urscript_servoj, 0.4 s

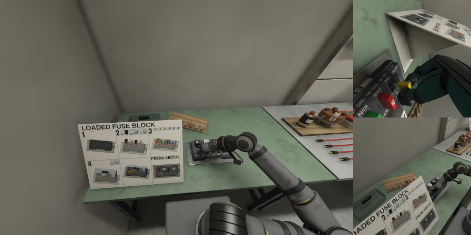R joints 110 91 113 139 -51 61 -72, 361 -17 79, 53 4 -84, -1 100 4, 4, tips 13 29 105, 19 46 106, 4 47 105. Torso joints 475. Base. Camera 23 151 596, 75 -7 -65, -9 -100 0
servoj([1.9120, 1.5876, 1.9706, 2.4183, -0.8936, 1.0606, -1.2645])
rq_move(241)
set_thumb([0.013, 0.029, 0.105])
set_index([0.019, 0.046, 0.106])
set_middle([0.004, 0.047, 0.105])
set_torso([0.475])
set_base([0.000, 0.000, 0.0000])

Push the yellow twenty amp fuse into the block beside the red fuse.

servoj([1.9209, 1.5642, 1.9560, 2.4379, -0.9213, 1.0261, -1.2215])
rq_move(255)
set_thumb([0.015, 0.040, 0.101])
set_index([0.017, 0.038, 0.103])
set_middle([0.004, 0.043, 0.103])
set_base([0.000, 0.000, -0.0001])
